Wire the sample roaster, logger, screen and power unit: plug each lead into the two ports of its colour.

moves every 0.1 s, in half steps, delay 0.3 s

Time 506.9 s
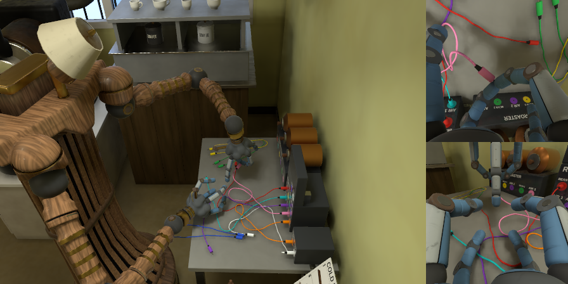C539 R494806533567505574550571450075t500452678i547500679m500547679r452500679e397783391 L525797567514598516426500567000t500508661i614500678m500492661r387500678e470721650

R530488531t500506500i494500500m500495500r506500500
R534486537501500498500t500505500i494500500m500495500r506500500
R535484541t500506500i494500500m500495500r506500500
R536484542t500506500i494500500m500495500r506500500
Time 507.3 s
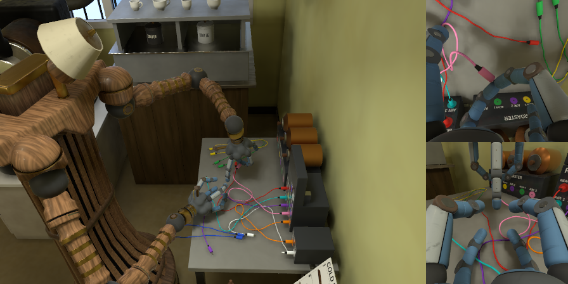C539 R496805536567505574550571450065t500458679i541500679m500542679r458500679e402782393 L525797567514598516426500567000t500508661i614500678m500492661r385500677e470721650

R537484540501500498500t500506500i494500500m500495500r506500500
R535486541t500506500i494500500m500495500r506500500
R535486541t500506500i494500500m500495500r506500500
R534484538t500506500i494500500m500494500r506500500
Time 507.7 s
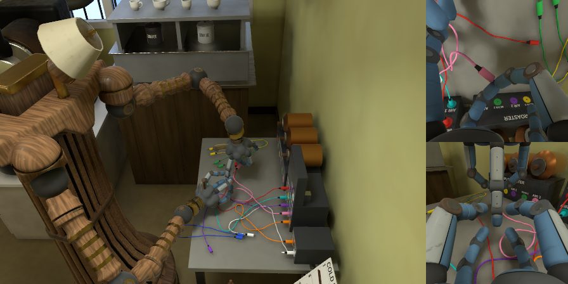C539 R505802545567504574550571450052t500465679i534500679m500537679r465500679e412781401 L525797567514598516426500567000t500508661i614500677m500492661r385500677e470721650

R529486534t500506499i494500499m500494499r506500499
R521488527t500506499i494500499m500494499r506500499
R518490519t500505500i494500500m500494500r506500500
R512492514t500504500i495500500m500495500r505500500
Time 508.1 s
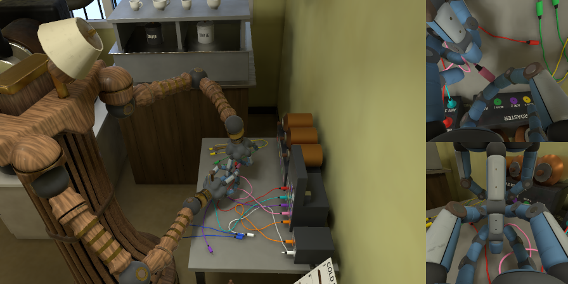C539 R513799554567503574551571451039t500472679i528500680m500532679r472500679e422779409 L525797567514598516426500567000t500508661i614500677m500492661r385500677e470721650

R507494509t500504500i495500500m500495500r505500500
R504494506t500505500i494500499m500494499r506500499
R503496503i494500500m500494500r505500500
Rt500505500i495500500m500494500r505500500
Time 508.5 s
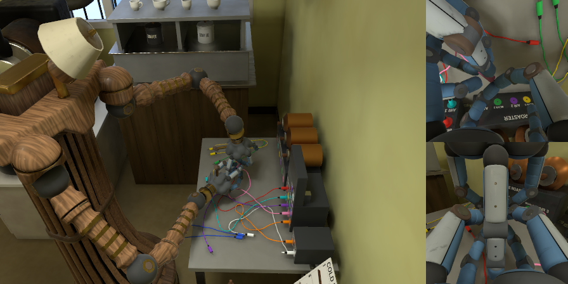C539 R518798559567503574551571451027t500479679i521500679m500526679r479500679e427777414 L525797567514598516426500567000t500508661i614500677m500492661r385500677e470721650

Rt500499500i498500500m500495500r505500500
Ri500500499m500494499r501500499 Lt500490491i501500500m500516485
Rt500499499m500494499r500500499 Lt500488489m500520481r499500499
Rm500494499 Lt500491492i499500500m500516486r501500500
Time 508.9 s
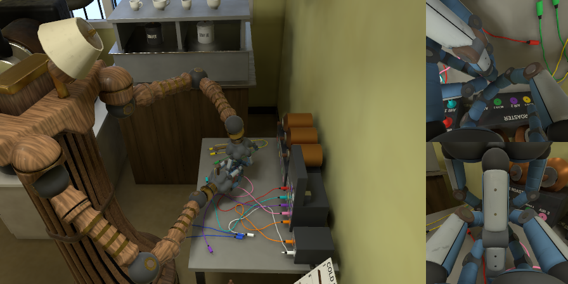C539 R519797560567503574551571451017t500483679i516500680m500520679r484500679e428776415 L525797567514598516426500567000t500508661i614500677m500492661r385500677e470721650

Rm500495500 Li499500500m500515487
Rt500503499i496500498m500497498r504501498 Lt500494495m500511491r501500500
Rt500509496i488500494m500489493r513500494 Lt500498498i501500500m500504497r499500500
Rt500514492i480500488m500481487r520500488 Lt500501500m500499500r499500500
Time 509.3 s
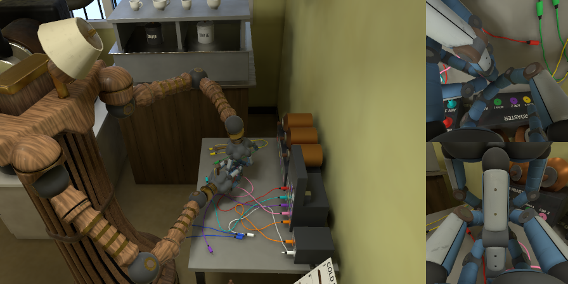C539 R519797560567503574551571451012t500482679i516500679m500513679r484499679e428776415 L525797567514598516426500567000t500508661i614500677m500492661r385500677e470721650

Rt500515491i478500486m500479486r522500486 Li501500500
Ri479500487 Lt500502500m500498500
Lt500503500m500497500
Lt500507501i510500495m500493501r490500495
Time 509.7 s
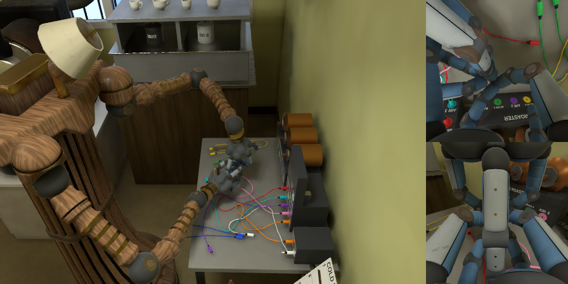C539 R519797561567503574551571451008t500484678i514501678m500512678r486500678e428776415 L525797567514598516426500567000t500509661i615500677m500492661r385500677e470721650

Lt500510501i519500490m500489501r483500491
Li520500488m500491502r483500490
Lt500505501i516500489m500494501r484500489
Li512500490m500497501r485500489
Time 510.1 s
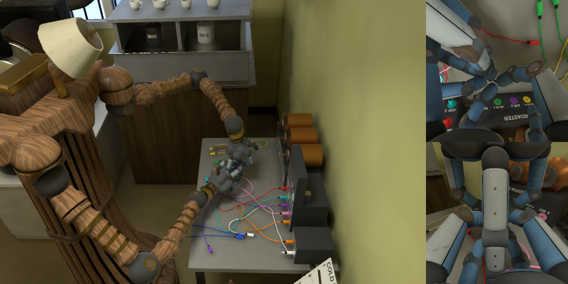C539 R519797560567503574551571451008t500484678i514501678m500512678r487500678e428776415 L525797567514598516426500567007t500514661i620500675m500487661r380500675e470721650

Lt500501501i510500492
Li506500495r493500494
Li507500495r497500497
L497496497i508500493r498500498
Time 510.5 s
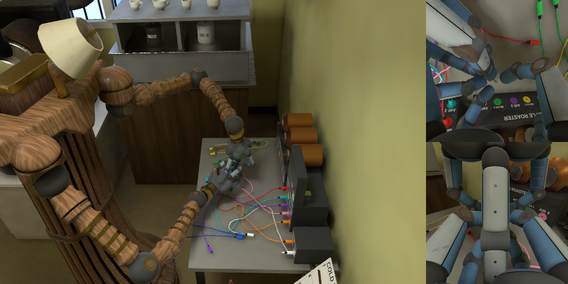C539 R519797560567503574551571451008t500484678i514501678m500512678r487500678e428776415 L525797567514598516426500567022t500521662i638500664m500479663r359500662e470721650

L506494507i510500492
L519488521i508500493
L538472543i509500491
R500498500500502500500 L550456556i504500496e485472520
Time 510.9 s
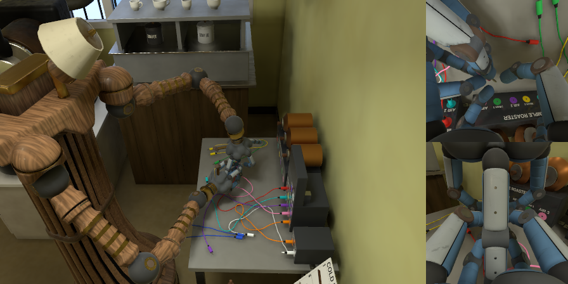C539 R519797560567504574551571450008t500484678i514501678m500512678r487500678e428776415 L525797567515598516426500567022t500521663i640500663m500479663r355500658e470721650

R511500500499510502500 L545430552i501500499e488458517
R526506500498520506500 L533408540i500500499e493450512
R551514503496538514500 L515396526500504500500i502500498e496446509
R575520504492552518500e536488544 L497402518497508503500i502500498e489450510
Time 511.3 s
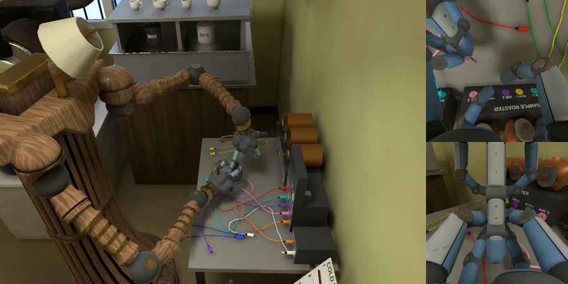C539 R520797560568504573550571450008t500484678i514501678m500512678r487500678e428776415 L534789577514598515426500567022t500521663i646500658m500479663r354500657e467718653

R580526506490558522500e550494611 L471452531496512505500i503500498
R580528506490560522500e541494631 L449504548495514507500i503500497
R569532508491556520500 L439536554492516508500i502500498
R561536505492552518500 L443544552492516508500i501500499
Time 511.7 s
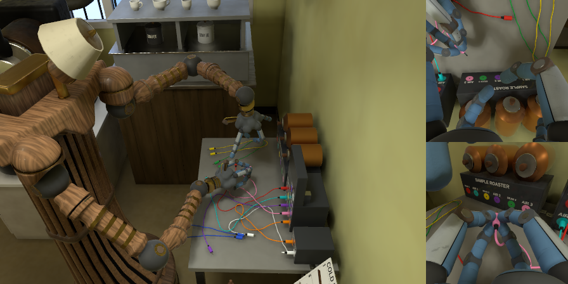C539 R534802560585515550525573436008t500484678i514501678m500512678r487500678e436773426 L536769583514598513429500570022t500521663i644500659m500479663r354500657e465706656

R556534500493548517500 L445548546494518508500
R542528499494538513500 L441554551493518510500
R527520499496526509500 L436560557493520512500e427538538
R512508498498516506500 L433560558495518511500
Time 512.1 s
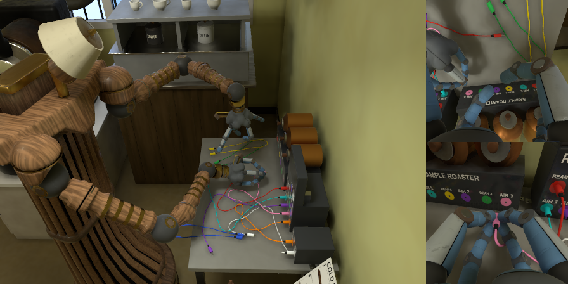C539 R550810561595530513488569429008t500484678i514501678m500512678r487500678e442772453 L524777595510599507438501579022t500521663i646500657m500479663r354500657e451711667

L439554554497516507500
L455540539498510506500
L471524522498504504500
L485510509
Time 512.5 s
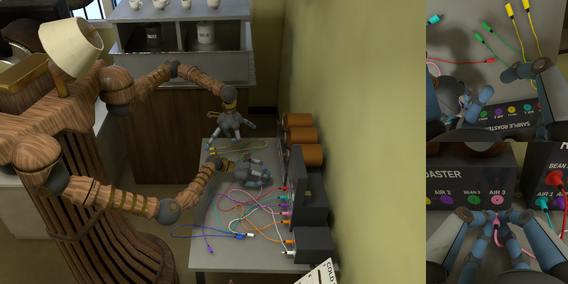C539 R555815560593536496472566431008t500484678i514501678m500512678r487500678e444769470 L511791607503600501450500587022t500521663i646500657m500479663r354500657e435719676

L495502502
hold
hold
hold
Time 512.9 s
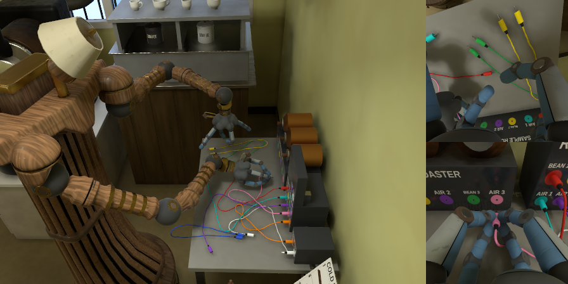C539 R555815560593536496471566431008t500484678i514501678m500512678r487500678e444769471 L506796612501600500453500588022t500521663i646500657m500479663r354500657e425723679

hold
R508498497499498497500
R522500494499498493500
R534500493500498489500
R537502496499498487500
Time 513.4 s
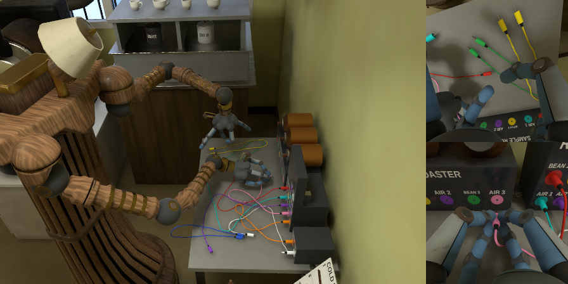C539 R555815560593536496472566431008t500484678i514501678m500512678r487500678e444769471 L506796612500600500453500588022t500521663i646500657m500479663r354500657e426723679

R529506497500498491500
R520510498
R514508497
R510508498
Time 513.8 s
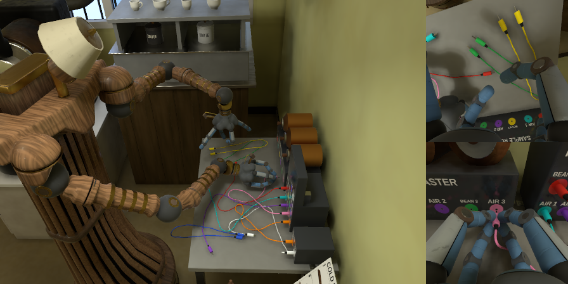C539 R563815560596528497478568430008t500484678i514501678m500512678r487500678e444768474 L506796612500600500453500588022t500521663i646500657m500479663r354500657e426723679

R506506496
R503504497
R503502497
R504500500
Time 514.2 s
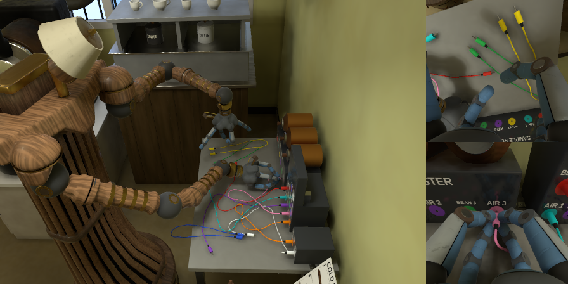C539 R567818559596528497478568430008t500484678i514501678m500512678r487500678e444767477 L506796612500600500453500588022t500521663i646500657m500479663r354500657e426723679

R505500498
R505500498
hold
R501500498
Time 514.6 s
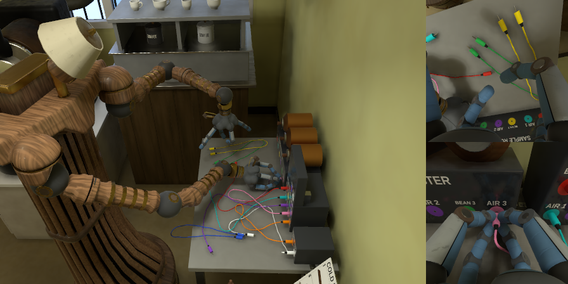C539 R568819559596528497478568430008t500484678i514501678m500512678r487500678e444767478 L506796612500600500453500588022t500521663i646500657m500479663r354500657e426723679

hold
hold
R501502498t500524484i466499475m500467475r533500475
R503504497t500535473i452499456m500453456r547500456
R506502496t500537470i450499452m500451451r549500452
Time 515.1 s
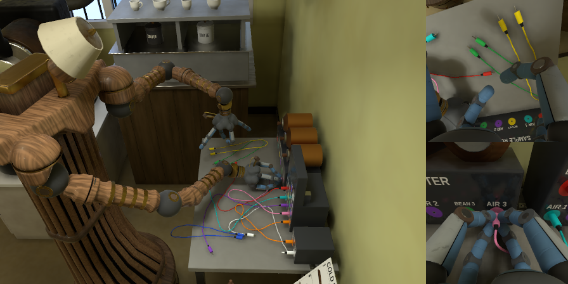C539 R569819559596528497478568430008t500484678i514501678m500512678r487500678e444767479 L506796612500600500453500588022t500521663i646500657m500479663r354500657e426723679

R506502496r549500452
R511504496
R515504496
R519504495
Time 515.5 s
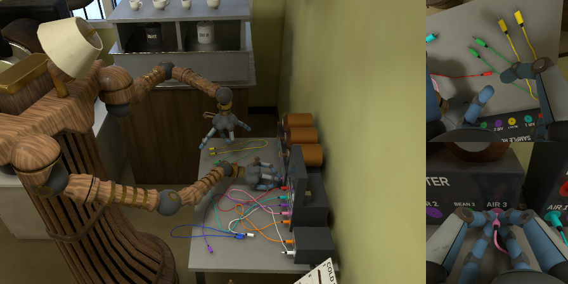C539 R569819559596527497479568430006t500485677i513502677m499511677r488500677e444766480 L505796612500600500453500588022t500521663i646500657m500479663r354500657e426723679

R519504495
R519504495
R522504494
hold
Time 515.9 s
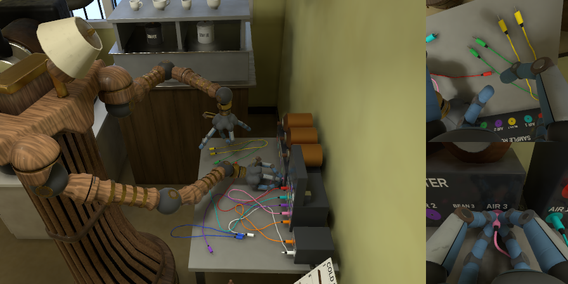C539 R571819559596527497479568430006t500486677i513503677m498511677r487500677e444766482 L505796612500600500453500588022t500521663i646500657m500479663r354500657e426723679

R520504493
R511502494 L500500500
R502502494
R497502497
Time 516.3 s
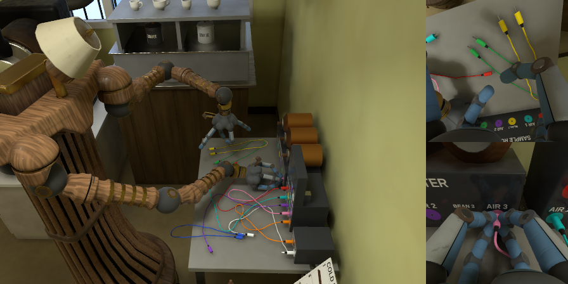C539 R571819559596527497479568430006t500486676i513503677m498512677r487501677e444766483 L505796611500600500453500588022t500521663i646500657m500479663r354500657e426723679

R495502496
hold
hold
hold
